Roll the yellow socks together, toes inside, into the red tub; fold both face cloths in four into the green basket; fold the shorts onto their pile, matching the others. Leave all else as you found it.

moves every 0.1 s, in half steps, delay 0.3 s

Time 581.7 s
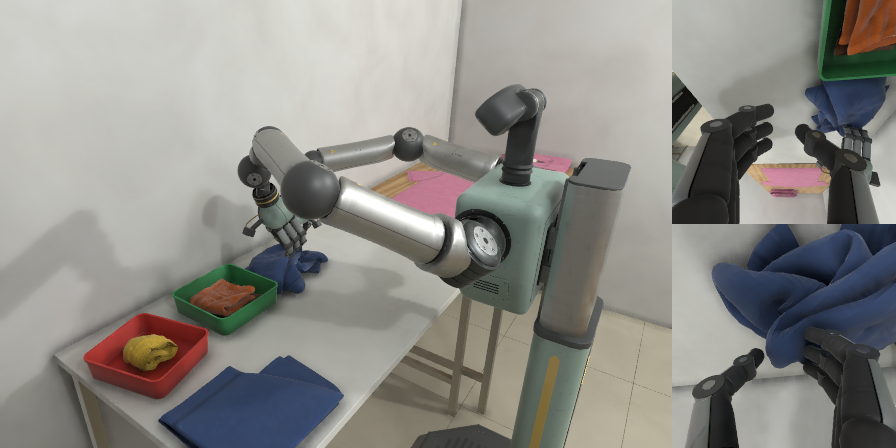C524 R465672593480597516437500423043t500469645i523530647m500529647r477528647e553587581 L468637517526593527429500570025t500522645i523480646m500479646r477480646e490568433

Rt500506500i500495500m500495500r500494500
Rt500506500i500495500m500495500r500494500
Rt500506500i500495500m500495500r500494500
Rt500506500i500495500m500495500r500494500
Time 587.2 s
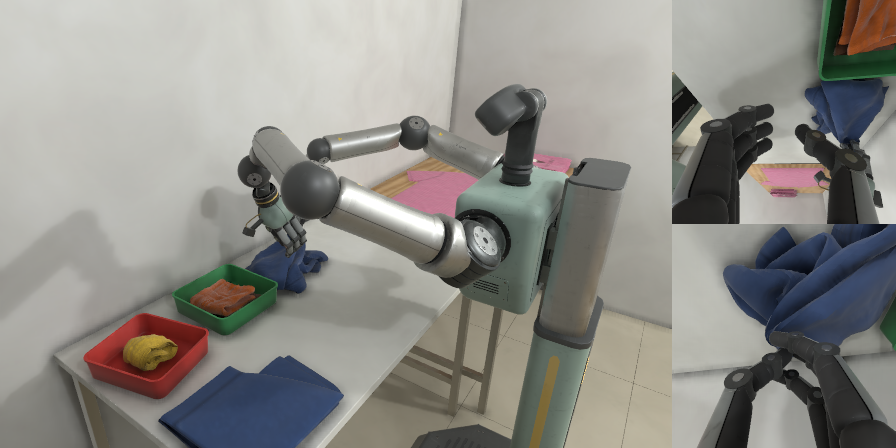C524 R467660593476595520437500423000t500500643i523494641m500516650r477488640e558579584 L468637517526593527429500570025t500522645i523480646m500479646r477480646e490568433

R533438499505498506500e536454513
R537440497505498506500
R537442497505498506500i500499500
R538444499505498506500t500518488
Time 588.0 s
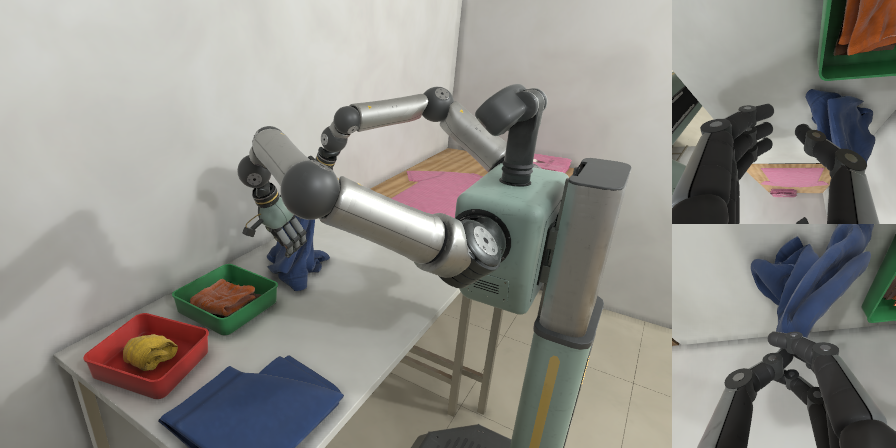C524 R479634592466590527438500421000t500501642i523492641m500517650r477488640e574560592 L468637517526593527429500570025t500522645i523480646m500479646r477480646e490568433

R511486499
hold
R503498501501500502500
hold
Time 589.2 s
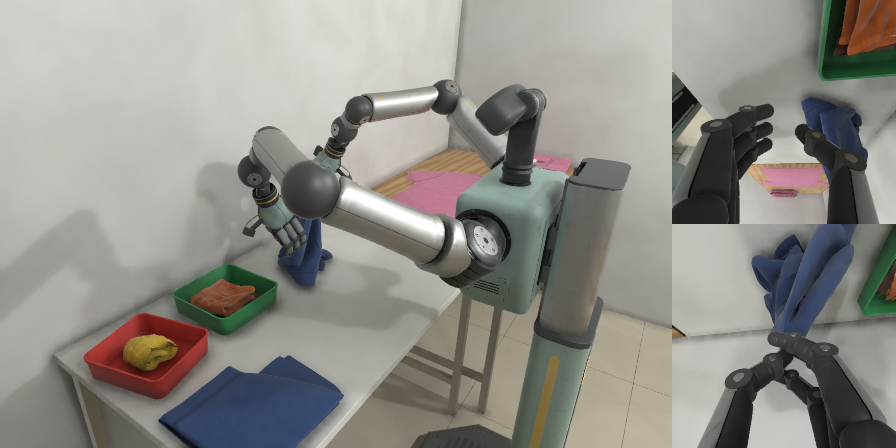C524 R483627592463588529439500421000t500502642i523492641m500517650r477488640e580555595 L468637517526593527429500570025t500522645i523480646m500479646r477480646e490568433

hold
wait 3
R512486501
R518476500501498502500
R523466502504498503500e522480500
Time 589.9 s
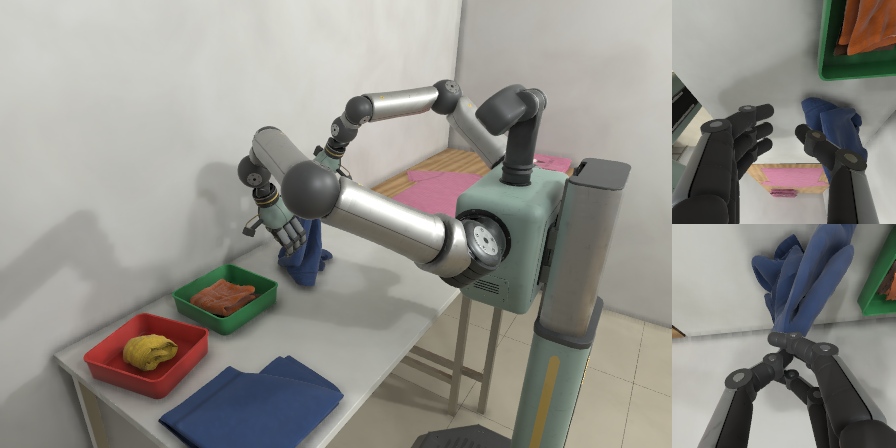C524 R483627592463588529439500421000t500502642i523492641m500517650r477488640e580555595 L468637517526593527429500570025t500522645i523480646m500479646r477480646e490568433

R528458502504498503500e530470494
R530456501502496504500e536464491
R530456501502496504500e536470495
R530456503502498504500e532480502
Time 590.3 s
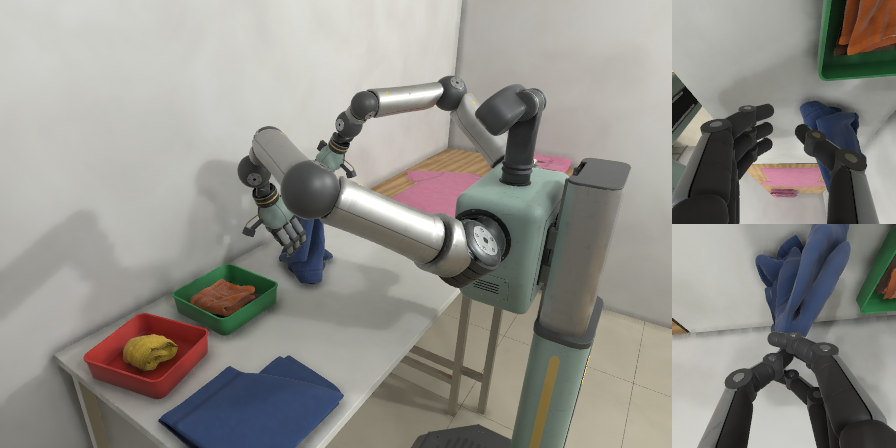C524 R487620592461587530440500420000t500502642i523492641m500517650r477488640e585551595 L468637517526593527429500570025t500522645i523480646m500479646r477480646e490568433

R530456503502498504500
R530456501502496504500
R530456501504498503500
R530456501504498504500
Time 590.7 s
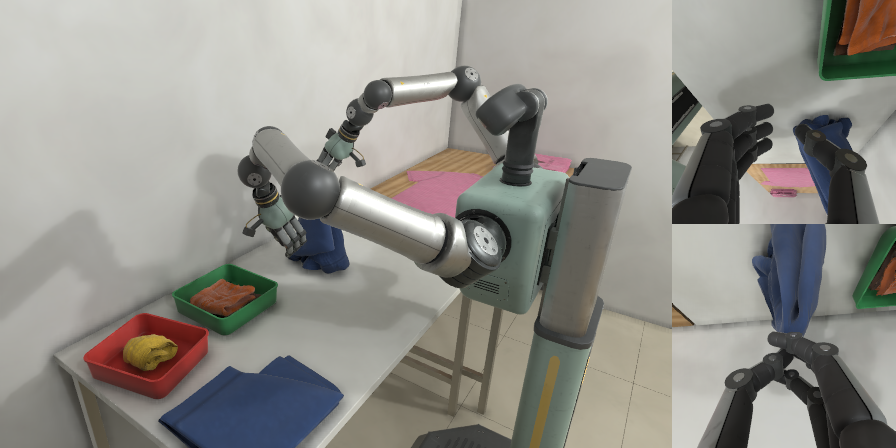C524 R493611592458586530442500418000t500502642i523492641m500517650r477488640e594545595 L468637517526593527429500570025t500522645i523480646m500479646r477480646e490568433

R530454501503500505500
R530456503503500505500e536478491
R530458501503500505500e540472482
R531456500503500505500e537478486
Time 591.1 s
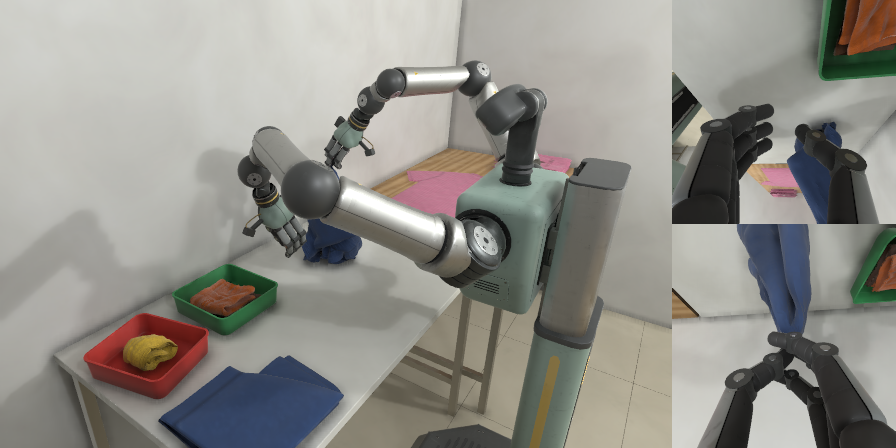C524 R499602592455583531443500418000t500502642i523492641m500517650r477488640e601542596 L468637517526593527429500570025t500522645i523480646m500479646r477480646e490568433

R531458500504500504500e530486494
R528460502504500504500e525490496
R523464502503500505500e523492497
R519472502
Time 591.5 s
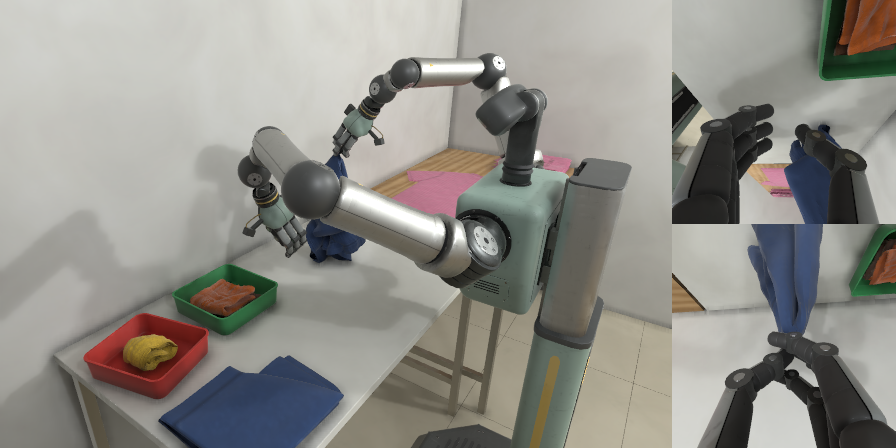C524 R504594592452581533444500417000t500502642i523492641m500517650r477488640e608538593 L468637517526593527429500570025t500522645i523480646m500479646r477480646e490568433

R515480499501500502500
R511488499
hold
hold
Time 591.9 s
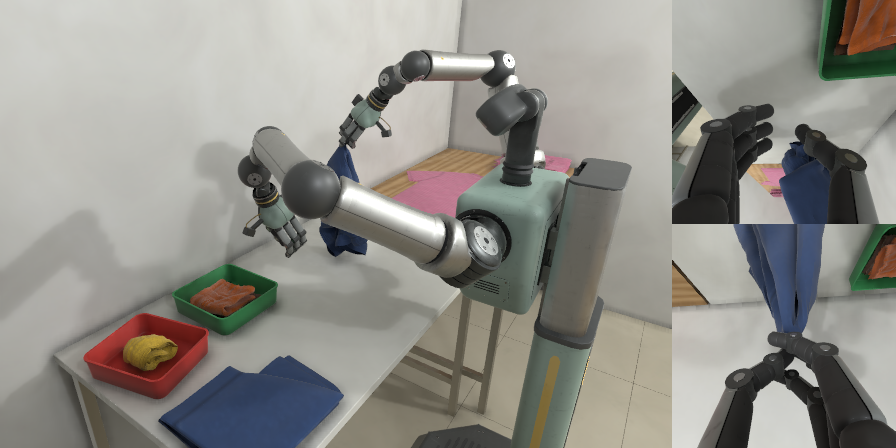C524 R508587593449579534444500417000t500502642i523492641m500517650r477488640e615535592 L468637517526593527429500570025t500522645i523480646m500479646r477480646e490568433

hold
hold
hold
hold
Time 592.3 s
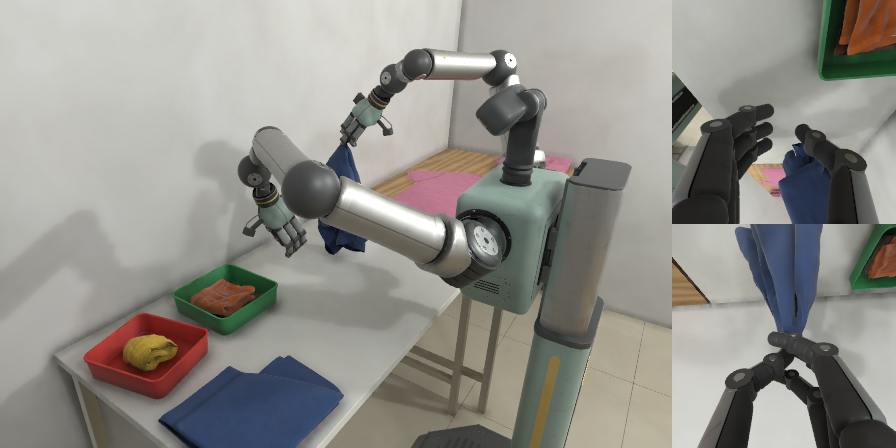C524 R509587593449579535444500417000t500502642i523492641m500517650r477488640e615535592 L468637517526593527429500570025t500522645i523480646m500479646r477480646e490568433

hold
R503496501501500502500
hold
hold
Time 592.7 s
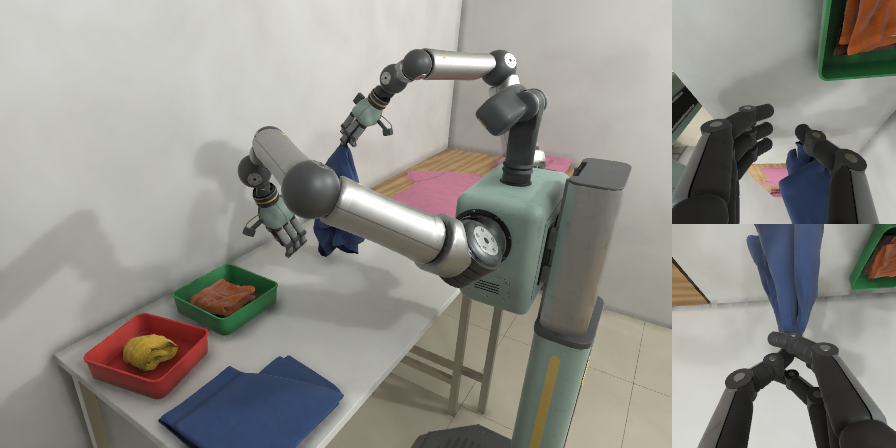C524 R509587593450579535444500417000t500502642i523492641m500517650r477488640e615535592 L468637517526593527429500570025t500522645i523480646m500479646r477480646e490568433

hold
R504498498
hold
hold
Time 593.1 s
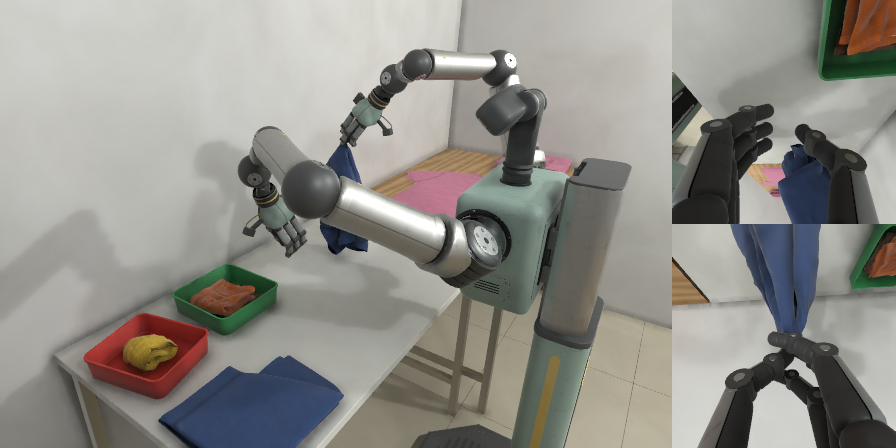C524 R509587593449579535444500417000t500502642i523492641m500517650r477488640e615535593 L468637517526593527429500570025t500522645i523480646m500479646r477480646e490568433

hold
hold
hold
hold
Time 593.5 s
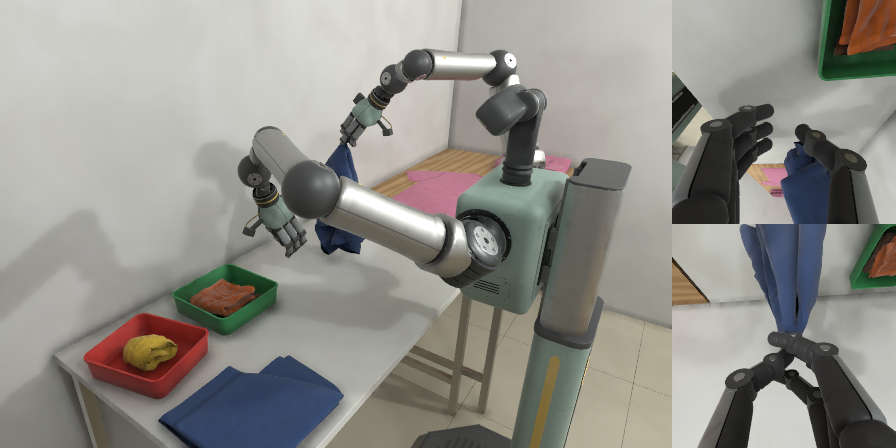C524 R509587593449579535444500417000t500502642i523492641m500517650r477488640e615535592 L468637517526593527429500570025t500522645i523480646m500479646r477480646e490568433

hold
hold
hold
hold
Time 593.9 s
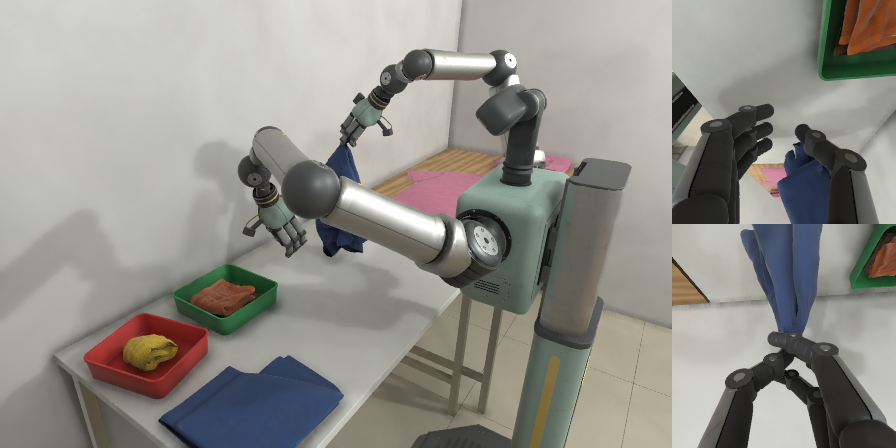C524 R509587593449579535444500417000t500502642i523492641m500517650r477488640e615535592 L468637517526593527429500570025t500522645i523480646m500479646r477480646e490568433

hold
hold
hold
hold
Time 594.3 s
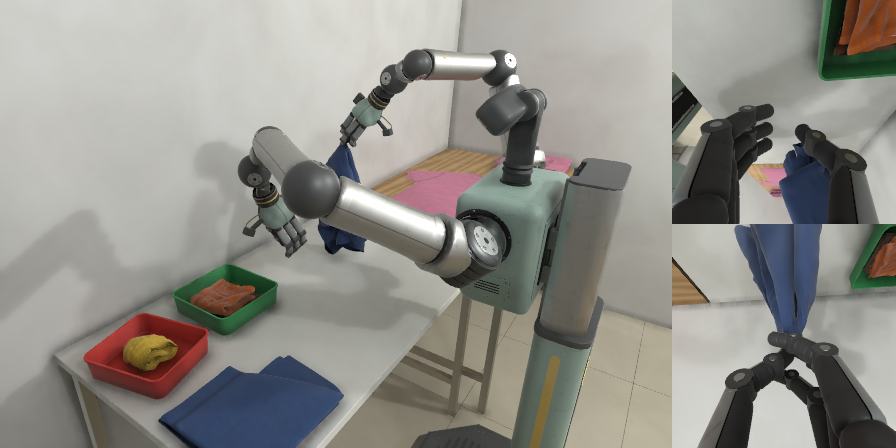C524 R509587593449579535444500417000t500502642i523492641m500517650r477488640e615535592 L468637517526593527429500570025t500522645i523480646m500479646r477480646e490568433

hold
hold
hold
hold
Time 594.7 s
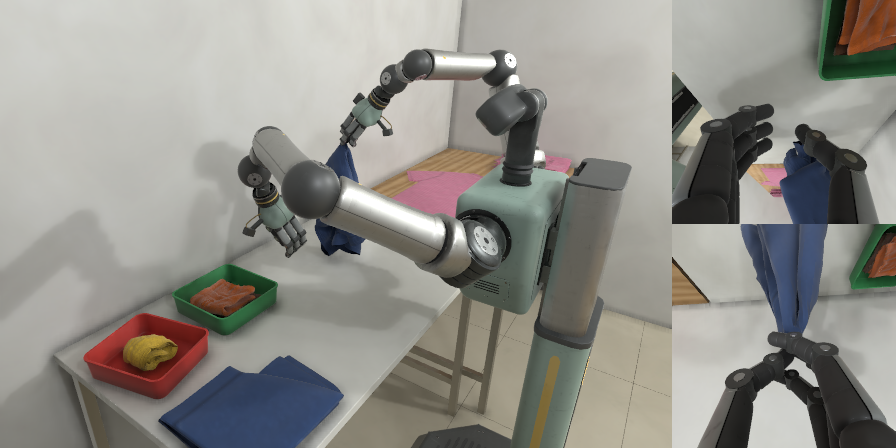C524 R509587593449579535444500417000t500502642i523492641m500517650r477488640e615535592 L468637517526593527429500570025t500522645i523480646m500479646r477480646e490568433

L508500503505498497500
L513502507511494495500
L519504511516492492500
L522506512519490488500
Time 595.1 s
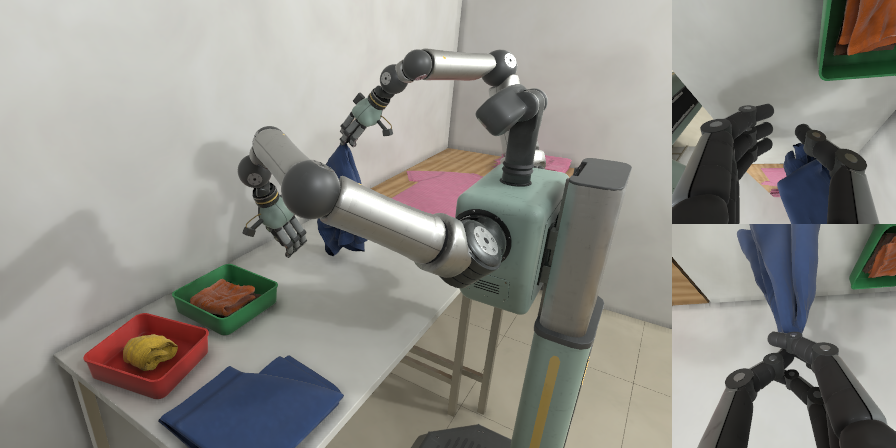C524 R509587593449579535444500417000t500502642i523492641m500517650r477488640e615535592 L468637517526593527429500570025t500522645i523480646m500479646r477480646e490568433

L522504513521490487500
L523504515521490487500
L523506515521488487500
L524506512521488487500
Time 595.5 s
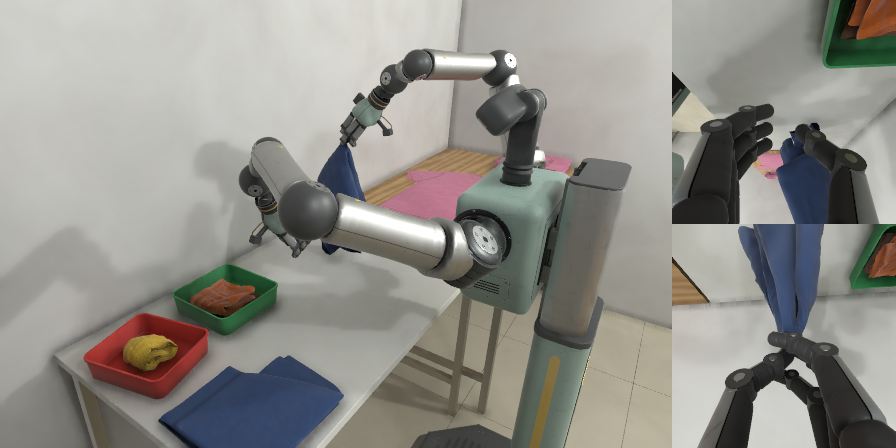C524 R509587593449579535444500417000t500502642i523492641m500517650r477488640e615535593 L472638520531585542423497564025t500522645i523480646m500479646r477480646e489577423

L524506512521490487500
L523504515521490487500
L523506515521490487500
L525506514521490487500
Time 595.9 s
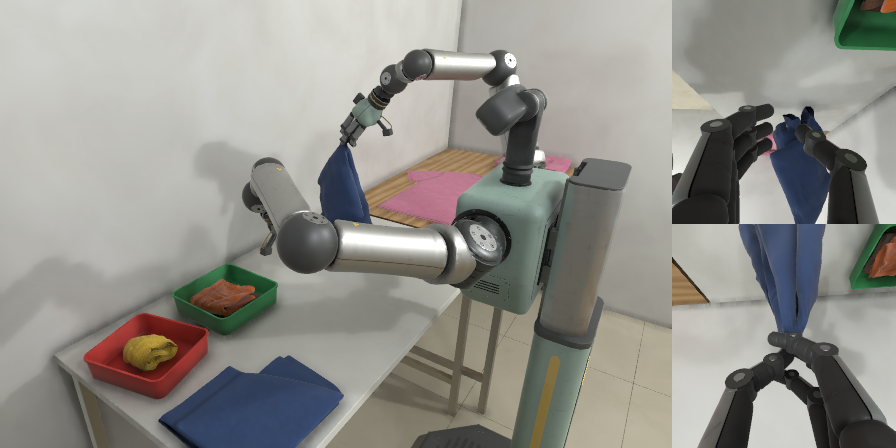C524 R508587593449579535444500417000t500502642i523492641m500517650r477488640e615535592 L476639523534576555418495558025t500522645i523480646m500479646r477480646e489585416

L525506514521488487500
L523504515521488487500
L523506515521490487500
L525506514521490487500
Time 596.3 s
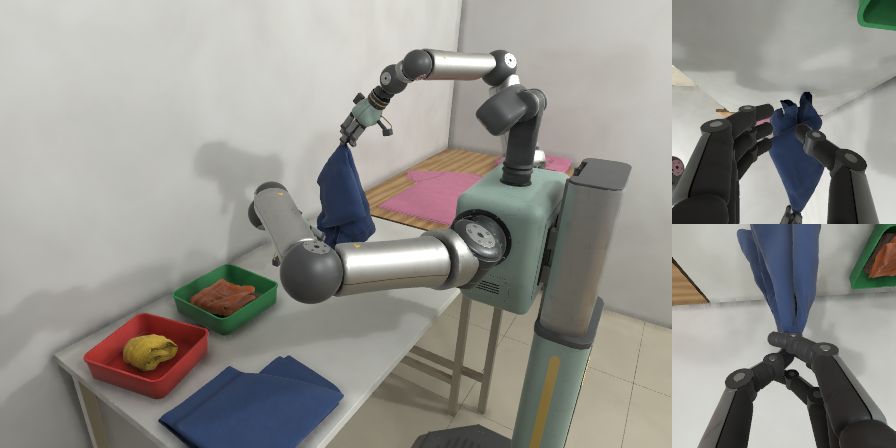C524 R508587593449579535444500417000t500502642i523492641m500517650r477488640e615535593 L481641527536563568414495550025t500522645i523480646m500479646r477480646e491594408

L526506516521488487500
L523506515521488487500
L522506513519490488500
L522504512518492491500
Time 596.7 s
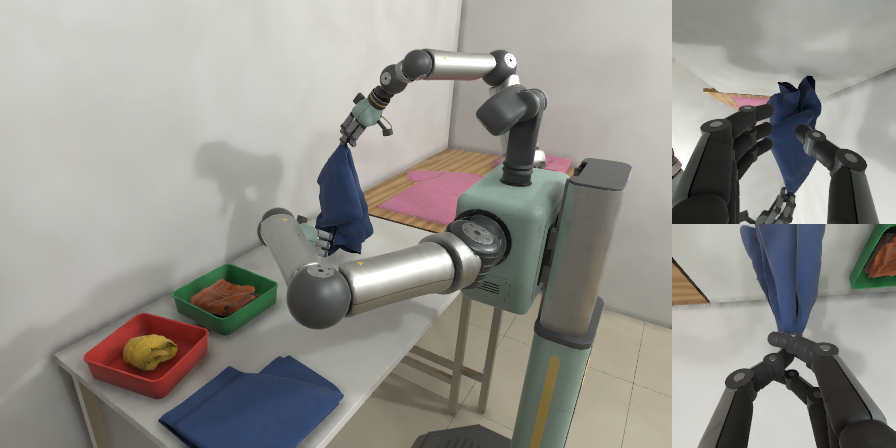C524 R508587593449579535444500417000t500502642i523492641m500517650r477488640e615535593 L486642531535547581409497541025t500522645i523480646m500479646r477480646e495602400

L518502509514494493500
L513502507511494495500
hold
hold
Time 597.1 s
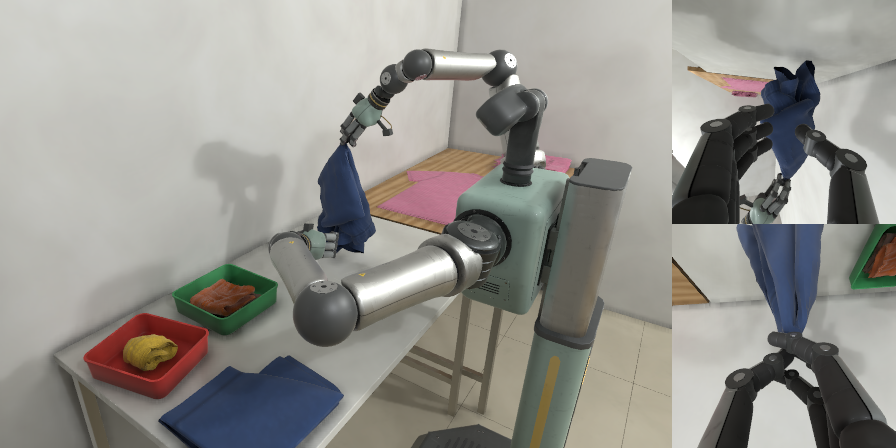C524 R509587593449579535444500417000t500502642i523492641m500517650r477488640e615535593 L490643533532533589406499534025t500522645i523480646m500479646r477480646e497607397

hold
hold
hold
hold
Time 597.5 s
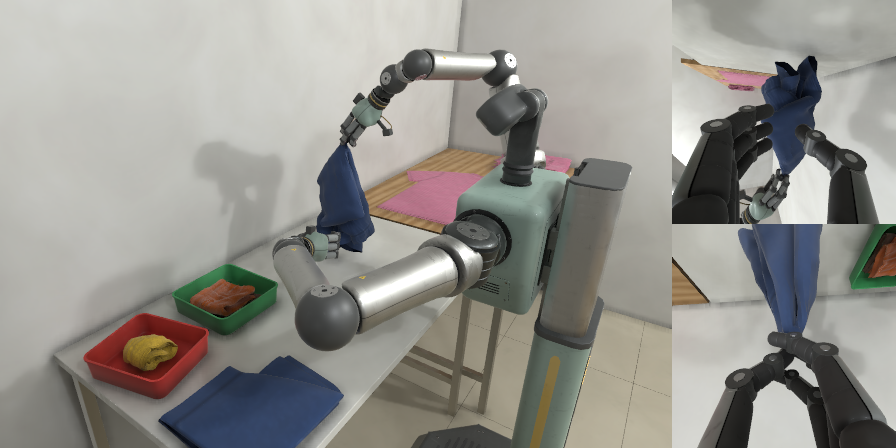C524 R508587593449579535444500417000t500502642i523492641m500517650r477488640e615535593 L491644534531531590406500533025t500522645i523480646m500479646r477480646e497607397

hold
hold
hold
hold
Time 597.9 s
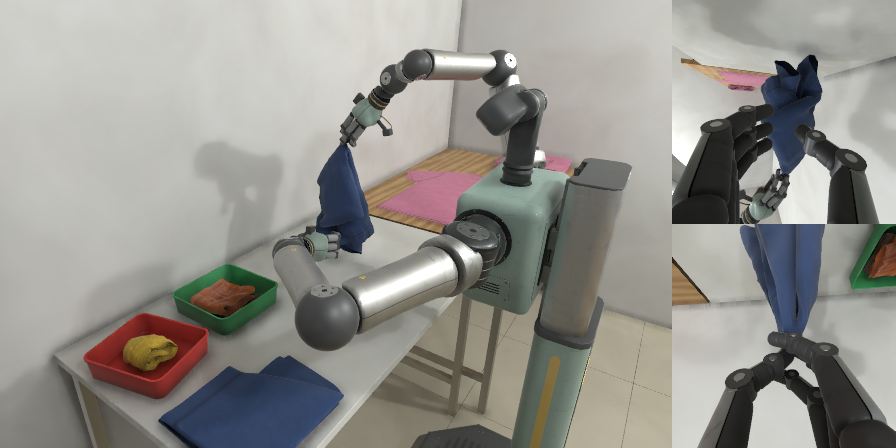C524 R508587593449579535444500417000t500502642i523492641m500517650r477488640e615535593 L491644534531531590406499533025t500522645i523480646m500479646r477480646e497607397

hold
hold
hold
hold
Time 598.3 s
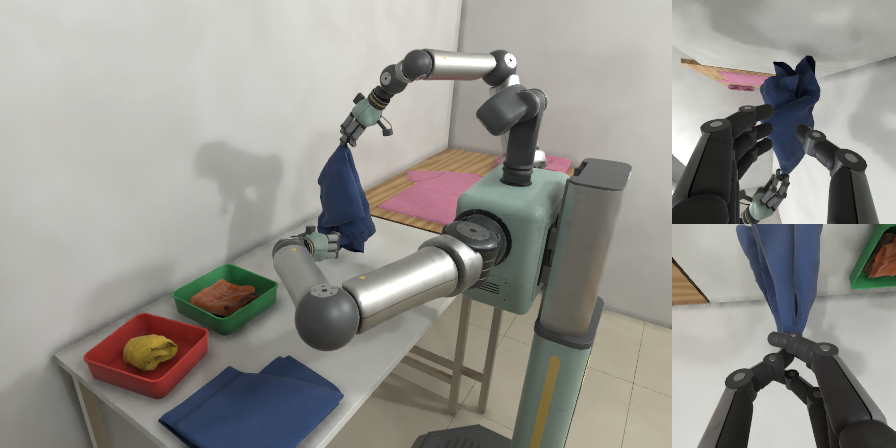C524 R508587593449579535444500417000t500502642i523492641m500517650r477488640e615535592 L491644534531531590406499533025t500522645i523480646m500479646r477480646e497607397

hold
hold
hold
hold
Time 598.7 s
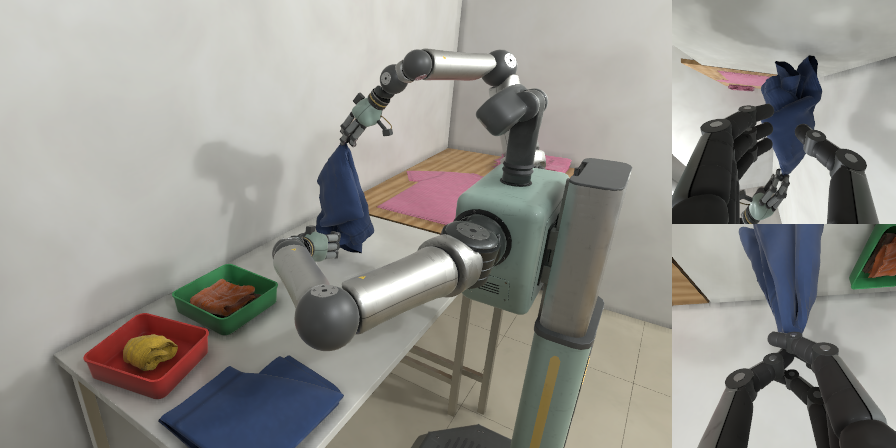C524 R508587593449579535444500417000t500502642i523492641m500517650r477488640e615535593 L491644534531531590406499533025t500522645i523480646m500479646r477480646e497607397

hold
hold
hold
hold
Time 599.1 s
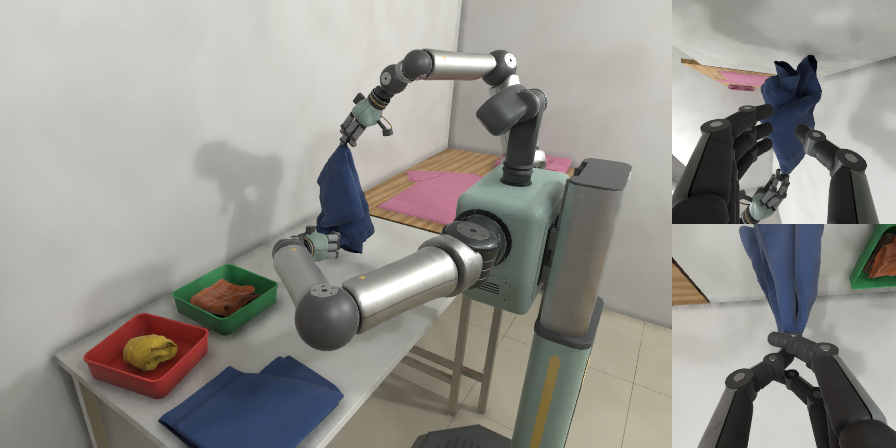C524 R508587593449579535444500417000t500502642i523492641m500517650r477488640e615535593 L491644534531531590406499533025t500522645i523480646m500479646r477480646e497607397

hold
hold
hold
hold
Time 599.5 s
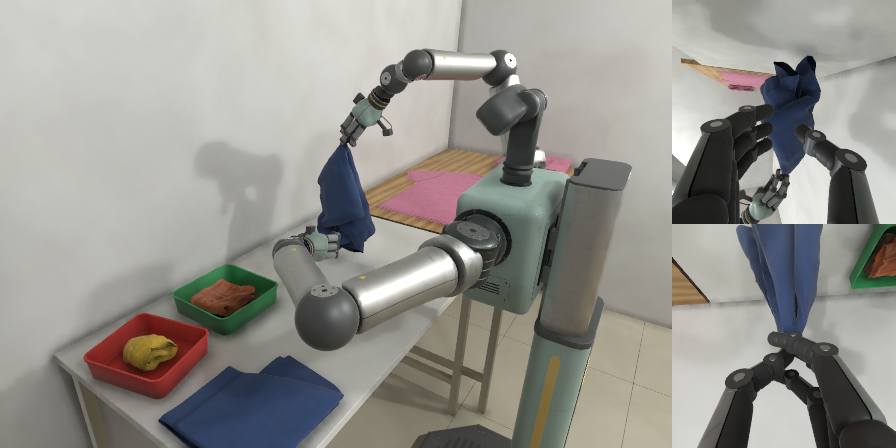C524 R508587593449579535444500417000t500502642i523492641m500517650r477488640e615535593 L491644534531531590406499533025t500522645i523480646m500479646r477480646e497607397

hold
hold
hold
hold
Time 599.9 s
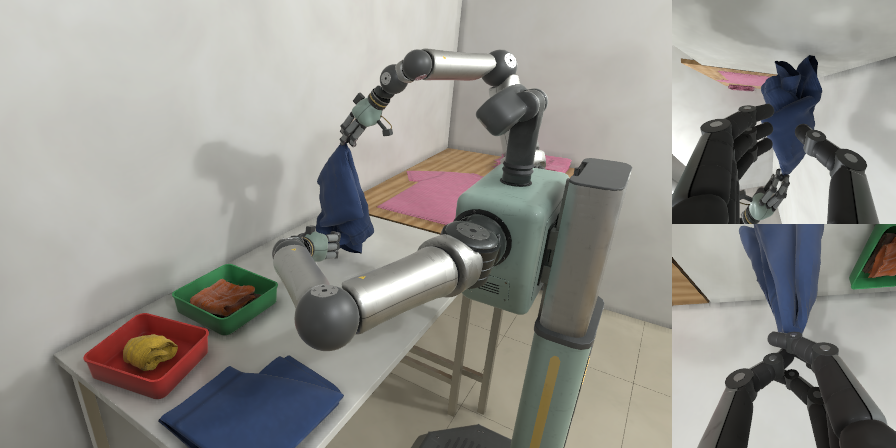C524 R508587593449579535444500417000t500502642i523492641m500517650r477488640e615535593 L491644534531531590406499533025t500522645i523480646m500479646r477480646e497607397

hold
hold
hold
hold
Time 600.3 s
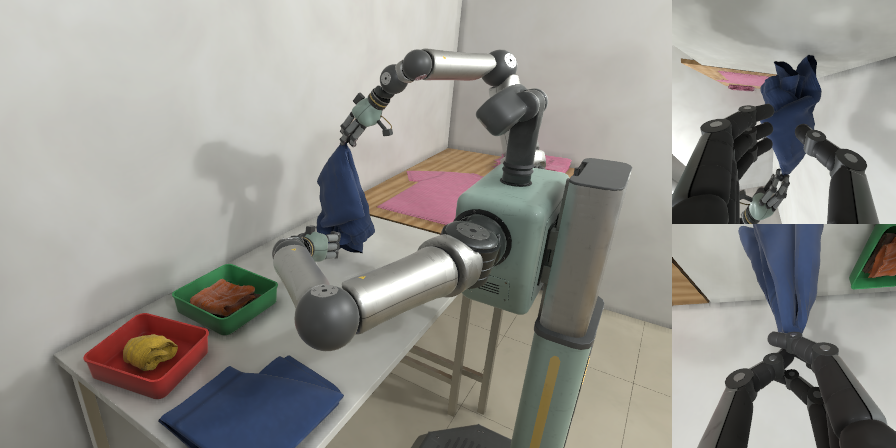C524 R508587593449579535444500417000t500502642i523492641m500517650r477488640e615535593 L491644534531531590406499533025t500522645i523480646m500479646r477480646e497607397

hold
hold
hold
hold
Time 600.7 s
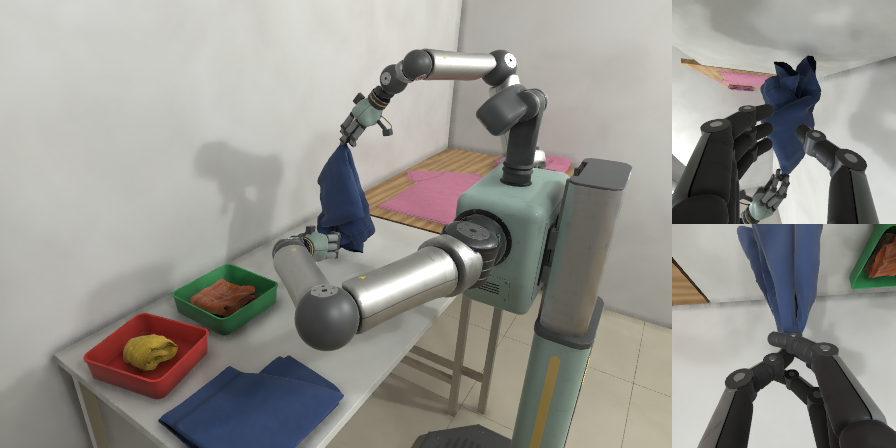C524 R508587593449579535444500417000t500502642i523492641m500517650r477488640e615535593 L491644534531531590406499533025t500522645i523480646m500479646r477480646e497607397

hold
hold
hold
hold
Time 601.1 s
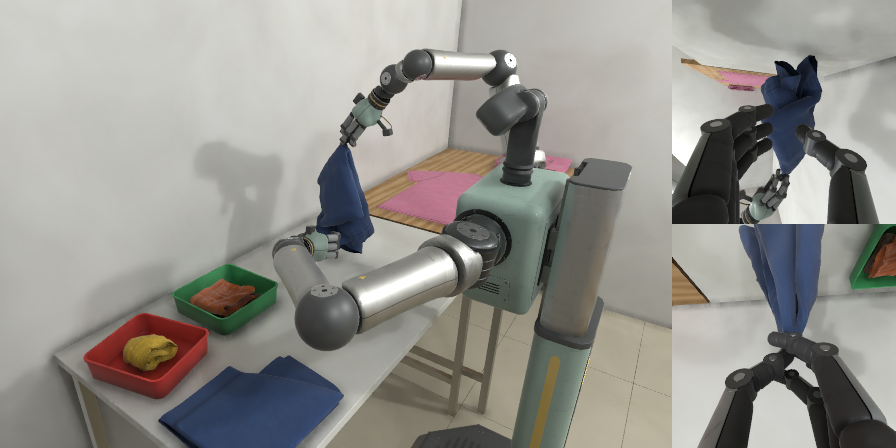C524 R508587593449579535444500417000t500502642i523492641m500517650r477488640e615535593 L491644534531531590406499533025t500522645i523480646m500479646r477480646e497607397

hold
hold
hold
hold
L505504513500502500500t500503500i500497500m500497500r500497500
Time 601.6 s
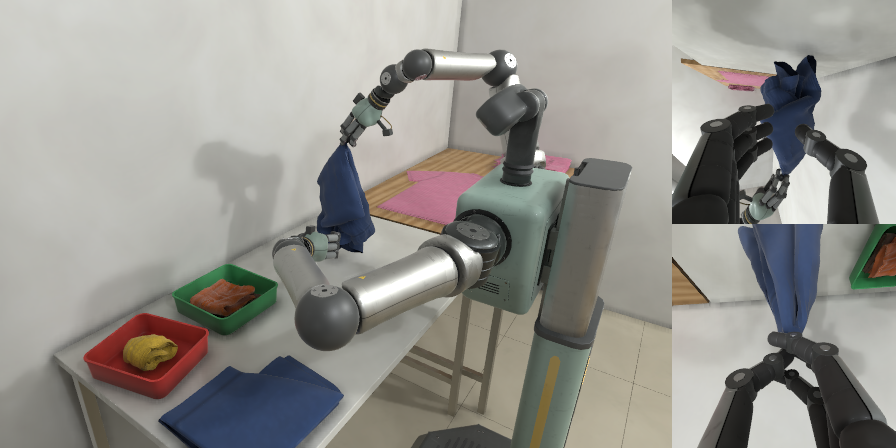C524 R508587593449579535444500417000t500502642i523492641m500517650r477488640e615535593 L491644534531531590406499533025t500522645i523480646m500479646r477480646e497607397

L506508526502506499500t500506500i500493500m500494500r500493500e476492528
L508514538504508498500t500510500i500490500m500490500r500490500
L510518546504508498500t500509500i500491500m500491500r500491500
L511522548504508498500m500494500
L509520549504510498500
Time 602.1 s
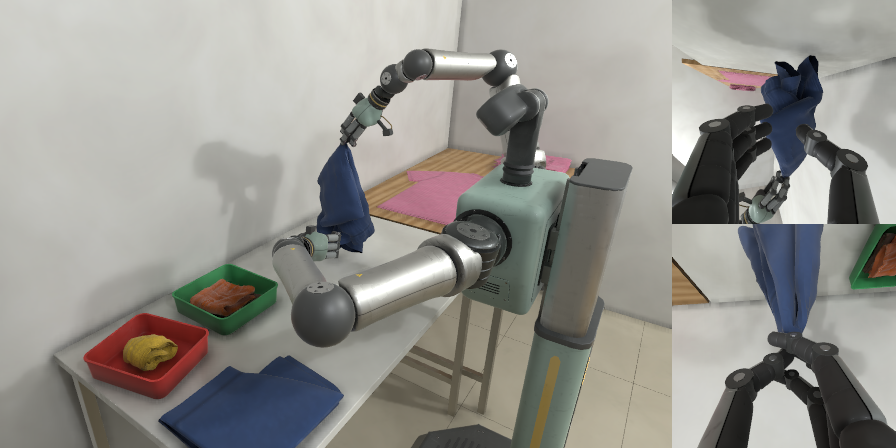C524 R509587592449579535444500417000t500502642i523492641m500517650r477488640e615535593 L491645537533530589406500535029t500524645i523477646m500477646r477477646e495607400

L509518549504510498500i500499500
L510518551504508498500
L509518545502508499500
L509516540503508501500e479504551
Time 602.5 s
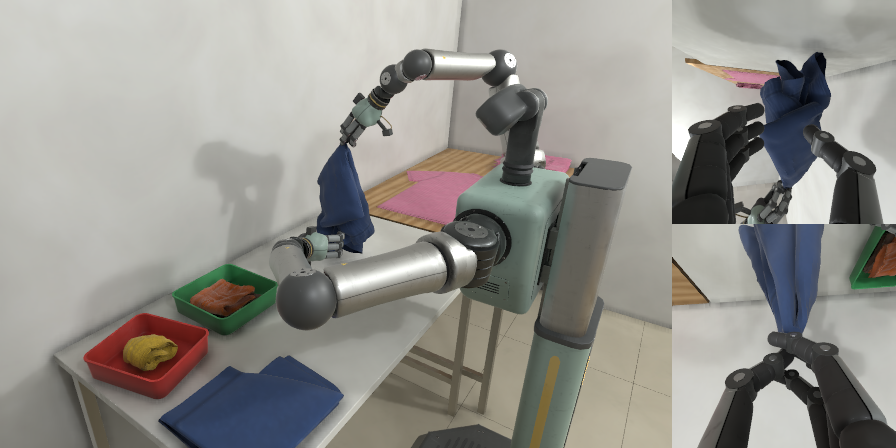C524 R508587593449579535444500417000t500502642i523492641m500517650r477488640e615535593 L493649547540527588409500541046t500532645i523469646m500469646r477469647e488607411

L509512531503506501500
R504496500 L506508521502504499500
L503502510
hold
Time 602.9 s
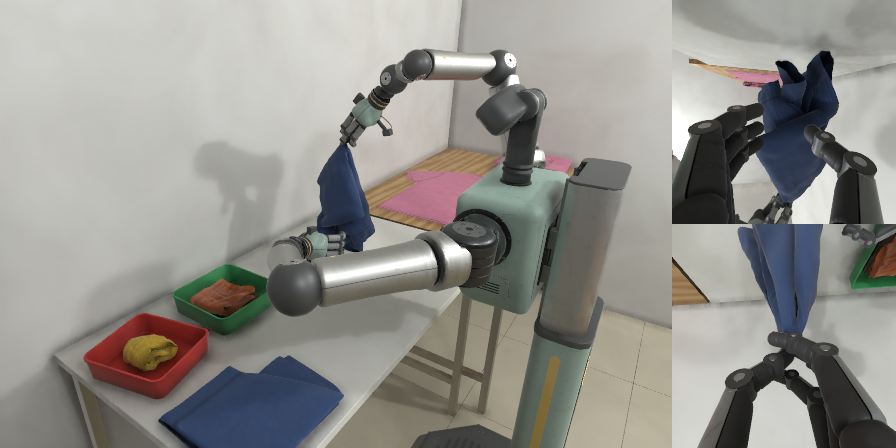C524 R508587593449579535444500417000t500502642i523492641m500517650r477488640e615535592 L494654557546525585412500547047t500533645i523469646m500469646r477469647e483609423

hold
hold
hold
hold
Lt500506502i500489502m500494502r500491502
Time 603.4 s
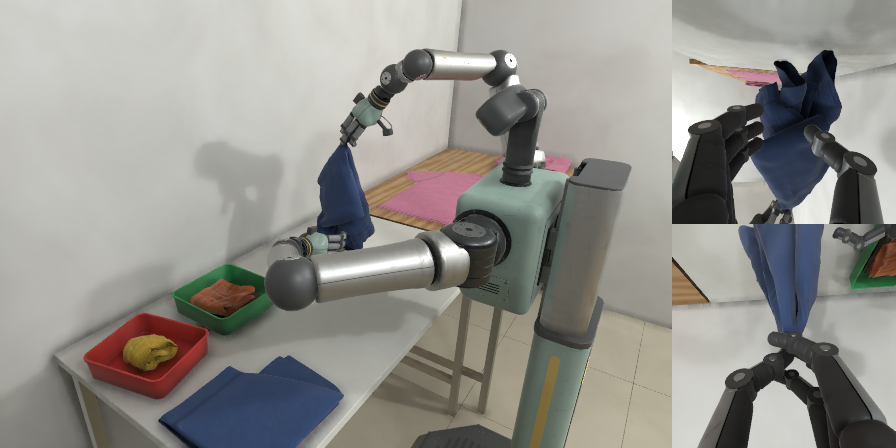C524 R509587593449579535444500417000t500502642i523492641m500517650r477488640e615535592 L495655560548524585413500549047t500533645i523469646m500469646r477469647e481610427

Lt500520504i500467501m500480503r500470502
Lt500535502i500447494m500470502r500445493
Lt500535499i500440481m500464498r500439481
Lt500528496i500459482m500474497r500459483
Lt500515497i500483489
Lt500508498i500492493r500492493
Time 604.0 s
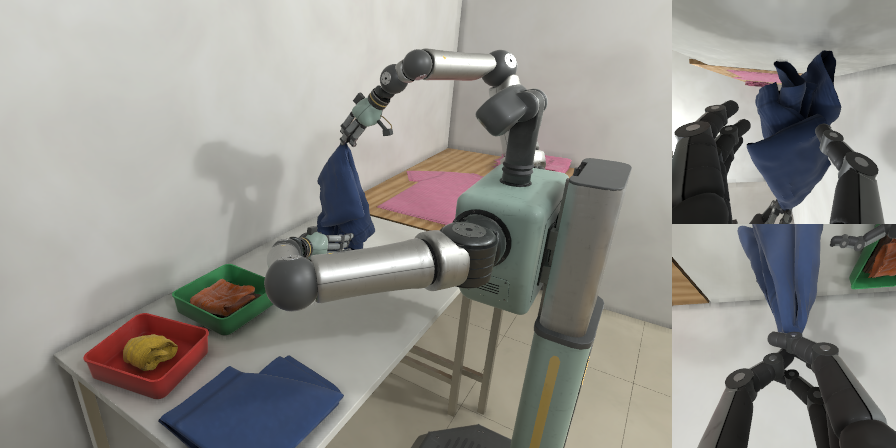C524 R509587593449579535444500417000t500502642i523492641m500517650r477488640e615535592 L495655560548524585413500549101t500560649i523420644m500441650r477420644e481610427

Lt500504499
L504498500t500500499m500501499
L507498501500498500500t500495500m500505500
L511500499500496500500t500492500m500508500
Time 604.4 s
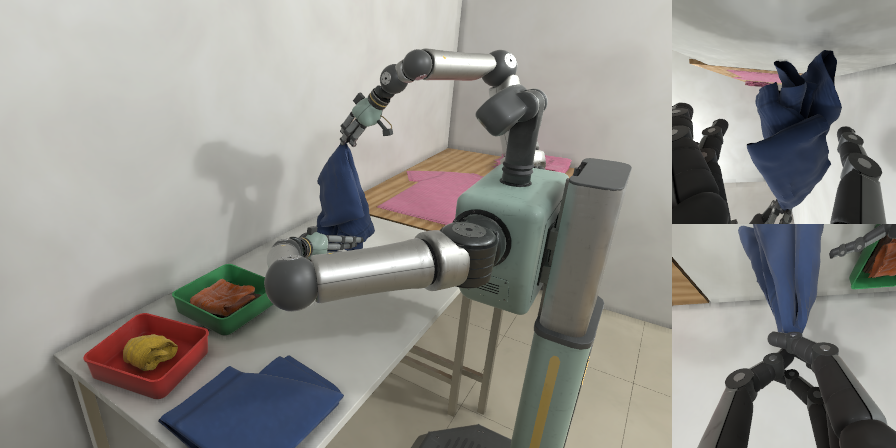C524 R509587593449579535444500417000t500502642i523492641m500517650r477488640e615535592 L495655560548524585413500549126t500574646i523401631m500427647r477400632e481610427

L517500498500492500500t500490500m500510500
L521500496500490500500t500490500m500510500
L521500496498492501500t500492499m500511499
L521502498498492501500t500493499m500511499
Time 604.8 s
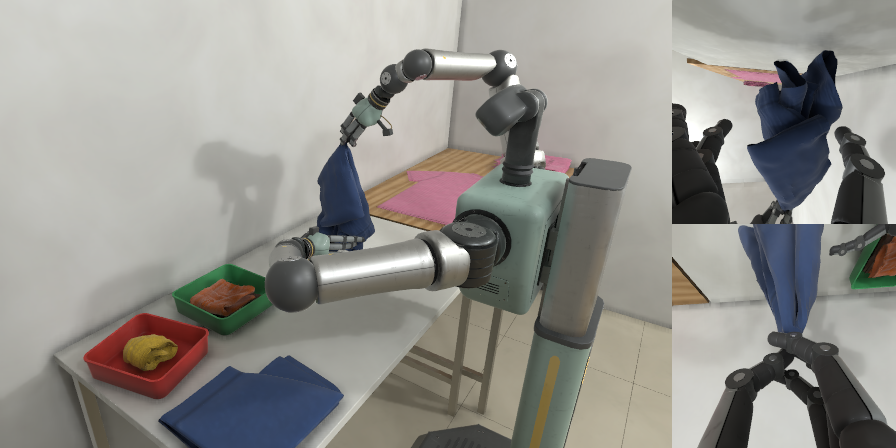C524 R509587593449579535444500417000t500502642i523492641m500517650r477488640e615535592 L496655560546524586412500547118t500569646i523398629m500433647r477402633e482610426

L520502499501490502500t500494500m500511500
L520502499501490502500t500494500m500511500
L521500498500492500500t500493500m500511501
L521500498500492500500t500492499m500512500
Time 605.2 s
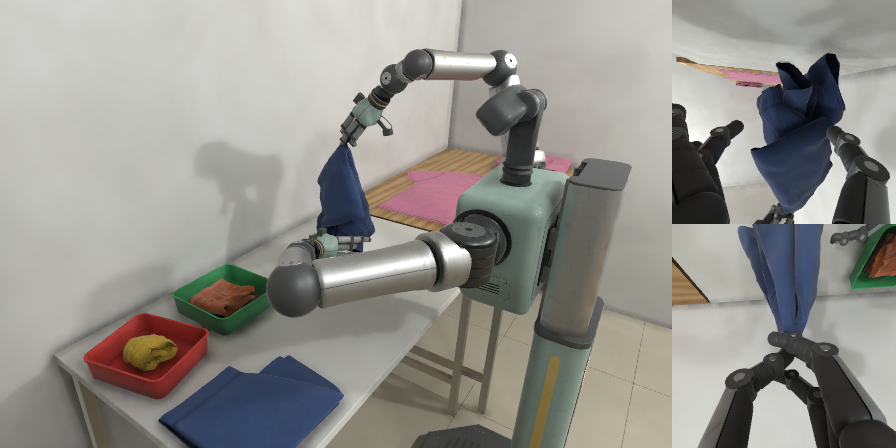C524 R509587593449579535444500417000t500502642i523492641m500517650r477488640e615535592 L500656560539525589409500541095t500559645i523398629m500447646r477402633e483611423

L521502496500490500500t500491500m500512500
L521502496500490500500t500491500m500511500
L521502498500492500500t500491500m500505500
L521502498498492501500t500491500m500504500
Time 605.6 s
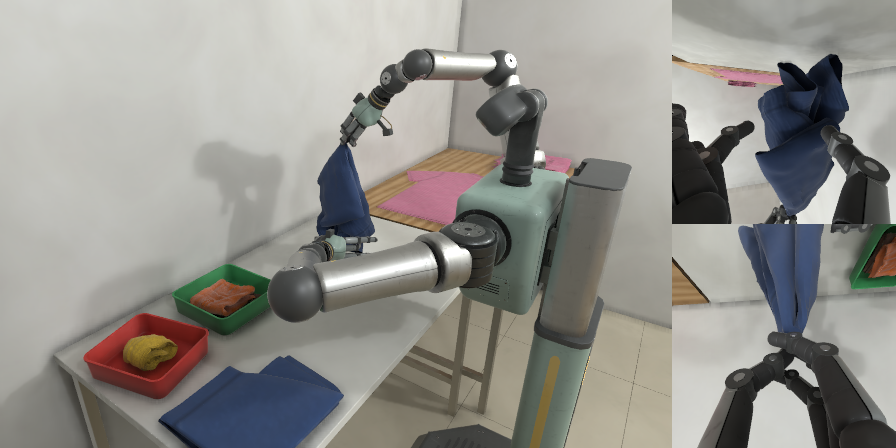C524 R509587593449579535444500417000t500502642i523492641m500517650r477488640e615535592 L504657559532525591406500533072t500551645i523398629m500461647r477402633e484612420

L520502499498490501500t500491500
L521502498500490500500t500491500
L521502498500492500500t500499500m500502500
L520500499500492500500t500494499i500501501m500512498r500497497
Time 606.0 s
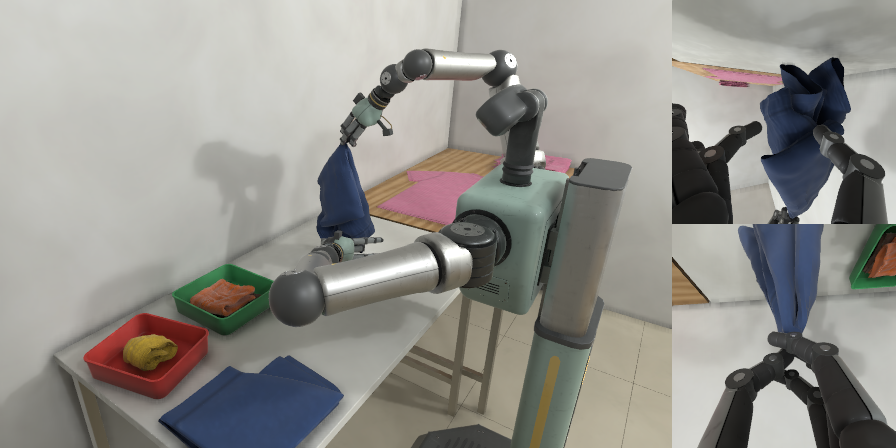C524 R509587593449579535444500417000t500502642i523492641m500517650r477488640e615535592 L508657559526526593404500527059t500543645i523398629m500467647r477402633e484613419

L521500501500492500500t500499500i500499500m500501500r500495496
L521502501500490500500t500495500e496500511
L518504504500490500500e495502512
L515504508500492500500m500497500
